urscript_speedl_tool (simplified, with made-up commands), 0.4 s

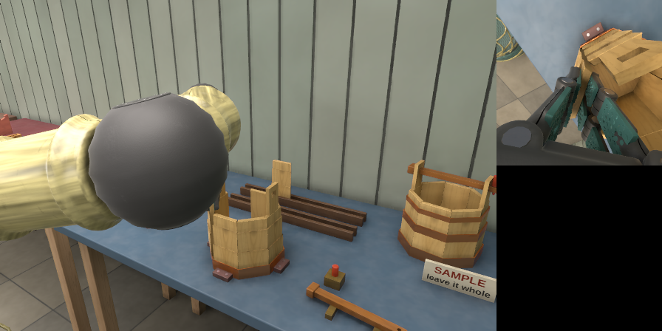R -102 390 766, 0 100 0, 98 0 20, 8. Camera 563, -1 37 93, 100 3 0

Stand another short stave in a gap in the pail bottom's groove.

speedl(in_tool([-0.001, 0.011, 0.021, 0.00, 0.00, 0.00]), a=5)
rq_move(254)
